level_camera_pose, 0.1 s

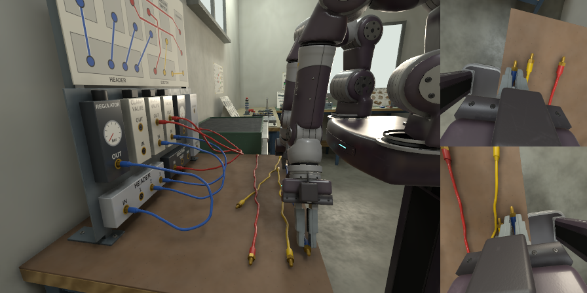R 258 306 831, 9 89 44, 98 0 -19, 12. L 165 305 380, -9 90 -43, -98 0 20, 12. Base. Camera 330, -1 25 97, 100 4 0
R564577458509589544598500481012 L541576345491590457402500520012 B500500500

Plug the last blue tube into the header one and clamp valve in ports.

R561570456505590544599500488000 L538568347489589456404502527000
